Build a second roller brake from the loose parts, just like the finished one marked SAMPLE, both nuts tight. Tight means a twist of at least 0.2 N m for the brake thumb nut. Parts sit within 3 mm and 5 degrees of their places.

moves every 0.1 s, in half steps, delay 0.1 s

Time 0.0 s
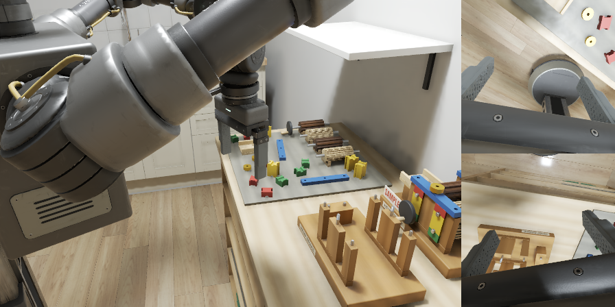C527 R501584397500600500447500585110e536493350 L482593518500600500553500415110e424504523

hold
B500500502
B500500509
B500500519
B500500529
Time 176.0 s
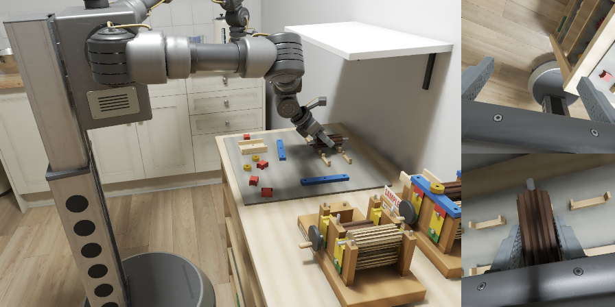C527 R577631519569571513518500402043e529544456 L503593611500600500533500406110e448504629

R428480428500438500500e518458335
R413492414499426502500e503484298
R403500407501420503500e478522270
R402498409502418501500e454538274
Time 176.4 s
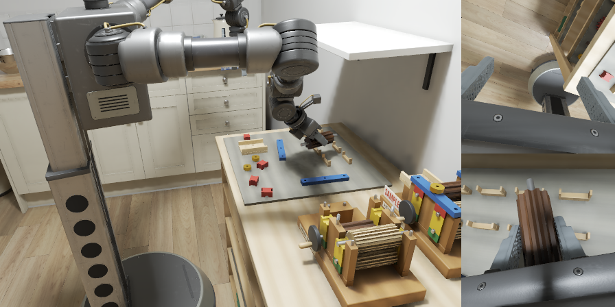C527 R563628505558571539556499417043e530539421 L503593610500600500533500406110e448504629

R401500408503418499500e433544294
R405500412503420499500e427528334
R419518426503432499500e439520385
R437536442502448501500
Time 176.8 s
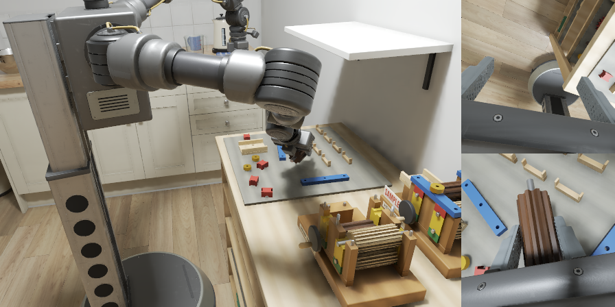C527 R545628487530571563591499458043e517546388 L503593610500600500533500406110e448504629

R464548469502470501500
R488546487e487540489
R496532498
hold
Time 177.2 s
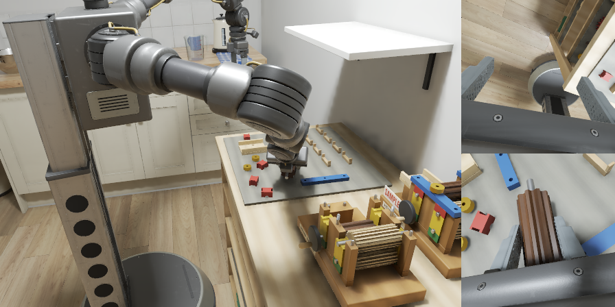C527 R538636482518571568597500475043e515550384 L503593610500600500533500406110e448504629

hold
hold
hold
R500502500
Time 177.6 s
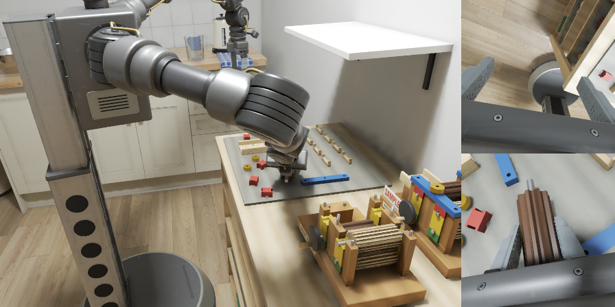C527 R538637482518571568597500475043e514552384 L503593610500600500533500406110e448504629

R500504500
R500506500
R500508500
R500508500
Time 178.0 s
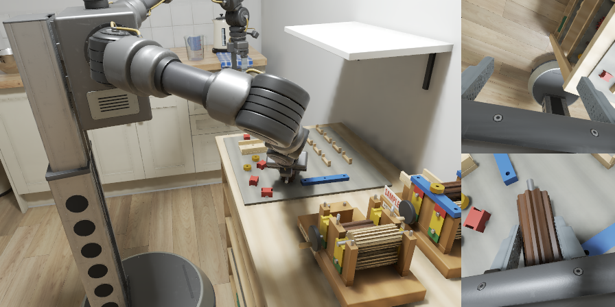C527 R538639482518571568597500475043e514552384 L503593610500600500533500406110e448504629

R500508500
R500500500
hold
hold
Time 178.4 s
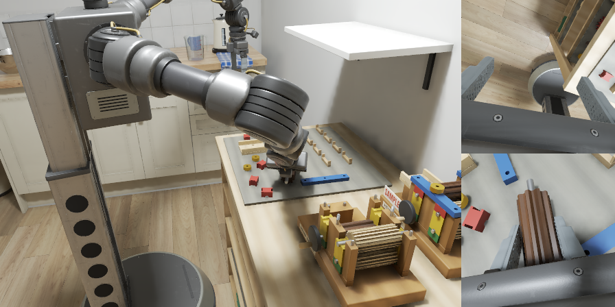C527 R538639482518571568597500475043e514553384 L503593610500600500533500406110e448504629

hold
hold
hold
R500500500500500500517
hold
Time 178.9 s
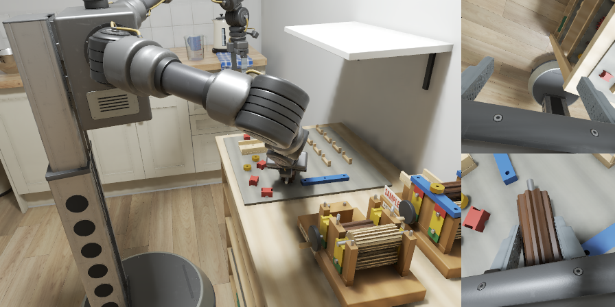C527 R538639482518571569597500475043e514553384 L503593610500600500533500406110e448504629

hold
hold
hold
hold
R500500500481500506500
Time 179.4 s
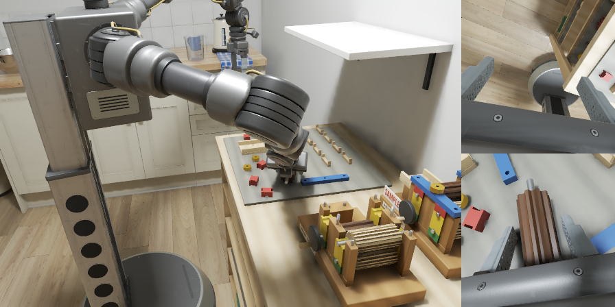C527 R538639482518571569597500475060e514553384 L503593610500600500533500406110e448504629

R498498499461500512500
R500496500446500513500
R498498499438500516500
R500498496434500516500
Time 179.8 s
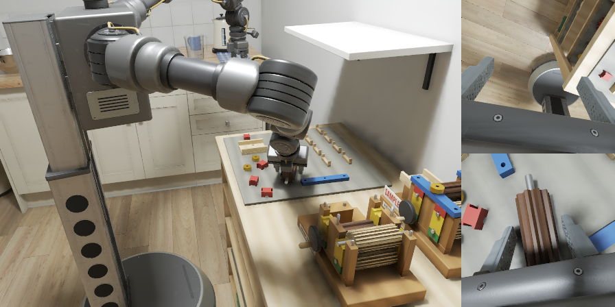C527 R538639481512586549597501475060e523543399 L503593610500600500533500406110e448504629

R501496494434500516500e548436658
R501496494439500514500
R500496496449500513500
R499496497468500506500
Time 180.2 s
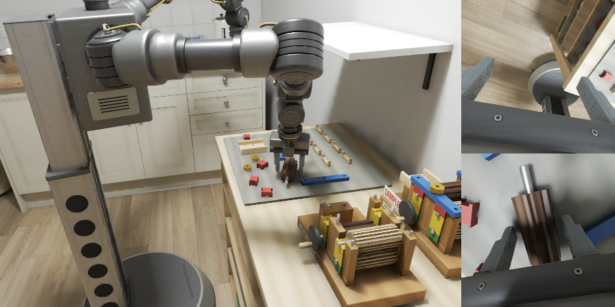C527 R538638481502599510597500475060e530533427 L503593611500600500533500406110e447504629

hold
hold
hold
hold
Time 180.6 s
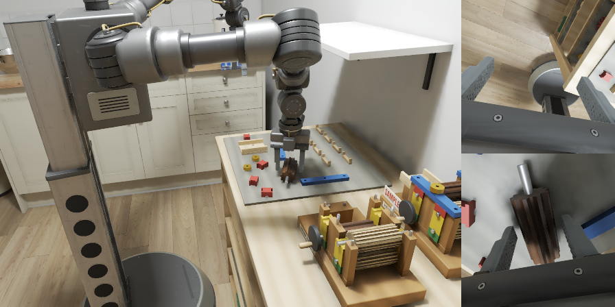C527 R538638480500600500597500475060e531533431 L503593611500600500533500406110e447504629

R500504500499500502497
R500508500
hold
R500504500500500500460
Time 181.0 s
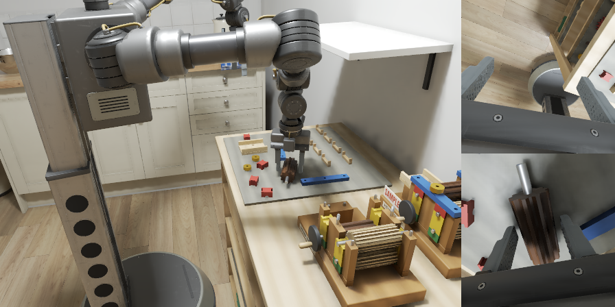C527 R538639480500600500597500475057e531533431 L503593611500600500533500406110e447504629

R500500500501500498460
R500500500501500498460
R500500500500500500490
R500500500500500500490
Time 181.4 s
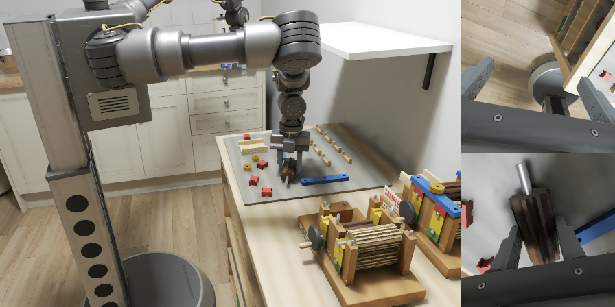C527 R538639480500600500597500475043e531533431 L503593610500600500533500406110e447504629

R500502500500500500490
hold
hold
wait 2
R500484500
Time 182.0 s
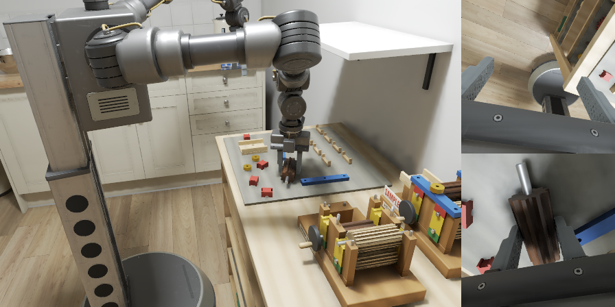C527 R538639480500600500597500475043e531534432 L503593610500600500533500406110e447504629

R500464496500502500500
R496444471500512500500
R492438440500522500500e488452434
R495438411500532500500e481454408
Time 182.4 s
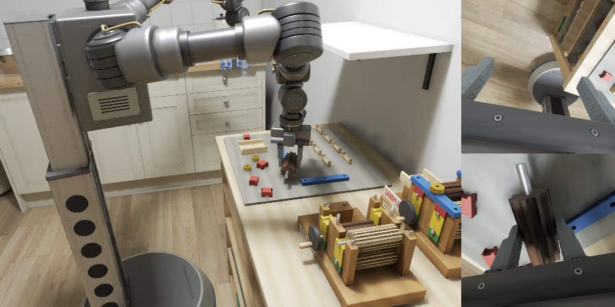C527 R538632477500600500595500470043e530530429 L503593611500600500533500406110e447504629

R502442394500538500500e473458393
R510446386499542502500e465468386
R518446388499542502500e459472390
R524446389499542502500e454474399
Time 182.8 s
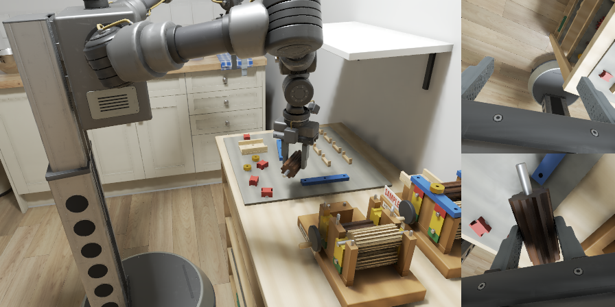C527 R539621456500600500584500446043e525521408 L503593610500600500533500406110e448504629

R528444391500542500500e452478409
R532444391498544499500e452482418
R535446390498544499500e452484427
R539452390498542499500e456488440
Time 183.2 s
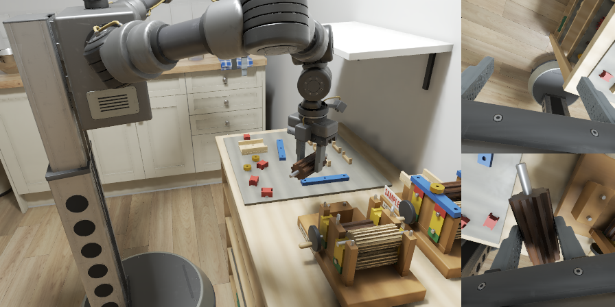C527 R544610435500600500565500424043e516517389 L503593610500600500533500406110e448504629

R543458392500542500500
R546468389499544502500
R548476390497546501500
R547488396498544499500
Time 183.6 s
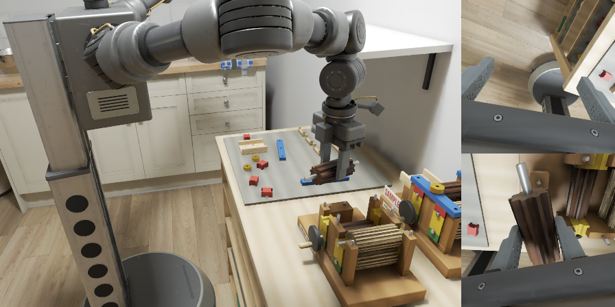C527 R553602413499600501540501408043e508516378 L503593610500600500533500406110e448504629

R541502409498538499500
R529526438498526499500
R516546468e509516504
R506552492
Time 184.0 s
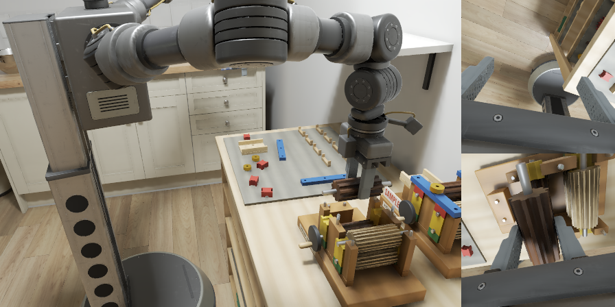C527 R560604397499600500518500402043e506519375 L503593610500600500533500406110e448504629

R503544499
R499530502
R500518500
hold
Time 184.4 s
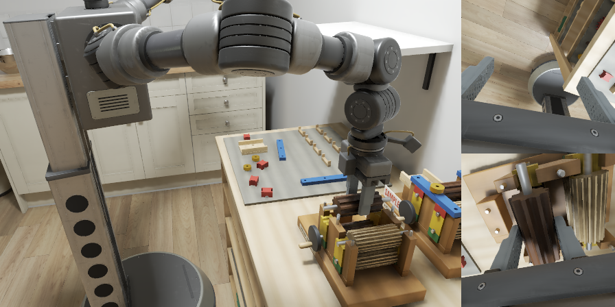C527 R560613397500600500518500402043e507522375 L503593610500600500533500406110e448504629

hold
R499498502
hold
hold
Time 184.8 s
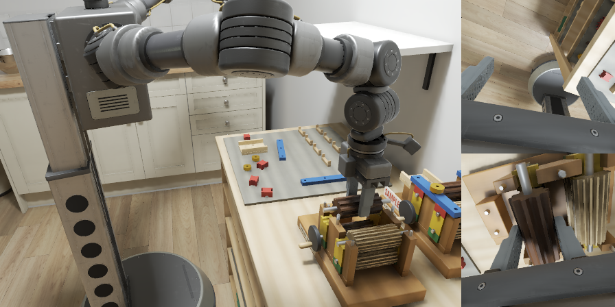C527 R560613397500600500518500402043e507522376 L503593610500600500533500406110e448504629

hold
R498502499
R499504502
R499506502
R500506500
R500506500
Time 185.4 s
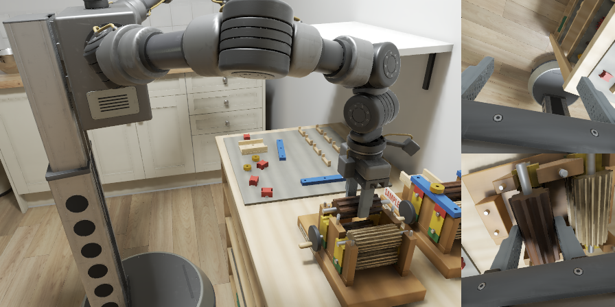C527 R560614397500600500518500402043e508523376 L503593610500600500533500406110e448504629

R500506500
R500506500
R500506500
R500508500e498516495
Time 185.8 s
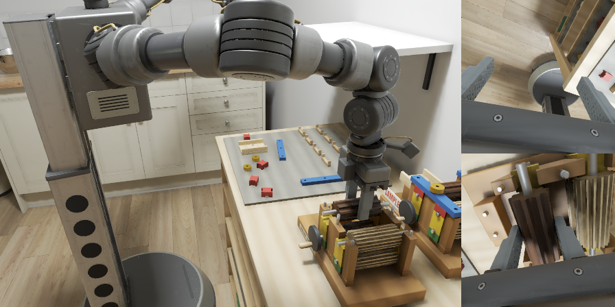C527 R560615397500600500518500402043e508524376 L503593610500600500533500406110e448504629

R497508501
R498510499
R500508500
R500510500
